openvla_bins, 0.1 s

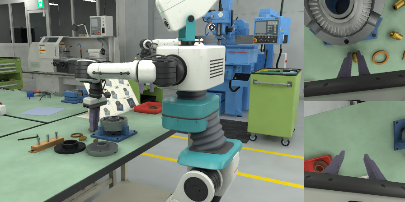R -30 -59 1718, 0 98 20, -77 13 -62, 64. L -296 138 1542, -10 96 25, -49 17 -86, 17. Base. Camera 1256, 0 -98 -20

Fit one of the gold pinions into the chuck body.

128 128 128 128 128 128 129 128 124 127 128 128 128 0 128 128 128
